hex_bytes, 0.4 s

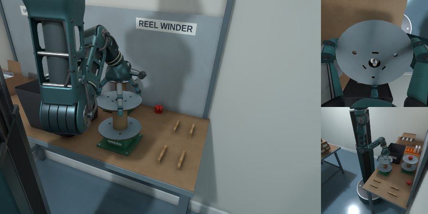R -133 326 643, 0 100 0, -73 0 -69, 148, tips 0 -91 148, 80 46 147, -80 46 147. Base. Camera 514, 4 46 89, 100 -8 0

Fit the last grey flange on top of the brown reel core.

7FE80080F7EC7EF7E100080080C80080E80B7FD7F67F07FE800800800
